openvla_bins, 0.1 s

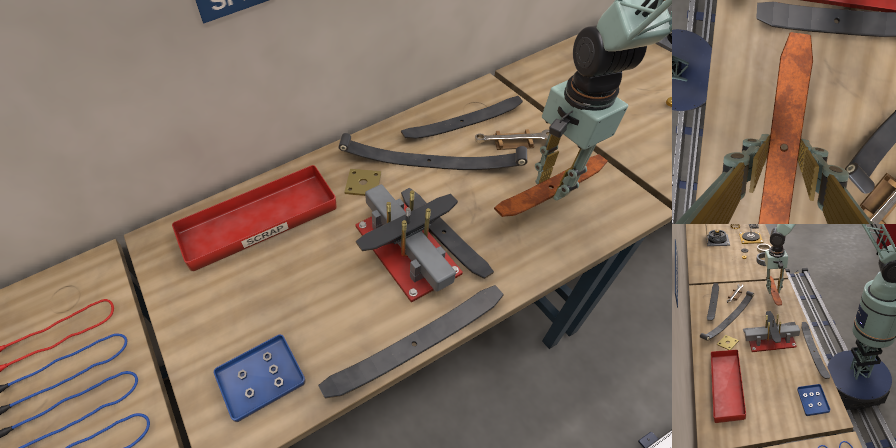R 497 -96 1091, 8 61 79, -47 -67 57, 44. Base. Camera 960, -9 -60 -79

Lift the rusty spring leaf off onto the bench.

145 131 138 128 128 128 50 128 128 128
